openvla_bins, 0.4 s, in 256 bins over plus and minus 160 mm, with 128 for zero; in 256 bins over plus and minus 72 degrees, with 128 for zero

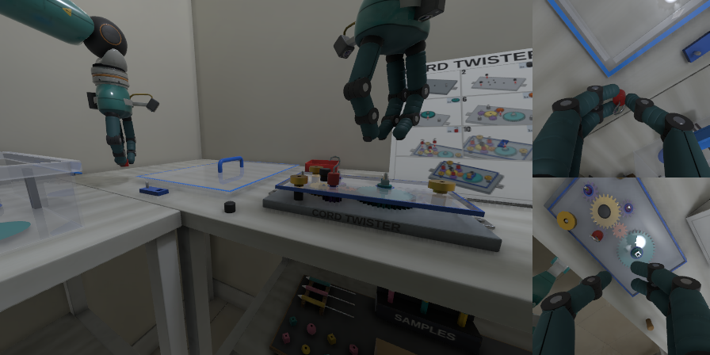R 144 -63 237, 4 98 22, 90 -13 42, 22, tips 0 -20 146, 12 19 146, -12 19 146. L -321 -45 427, 0 98 21, 40 19 -90, 6, tips 0 12 145, 12 -10 147, -12 -11 146. Base. Head 28 12. Camera 104, 0 -98 -21

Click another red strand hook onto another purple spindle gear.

211 135 93 128 128 129 44 128 128 128 128 128 128 128 128 128 204 112 104 127 129 128 0 128 127 128 128 130 128 128 129 128 128 128 128 128 128
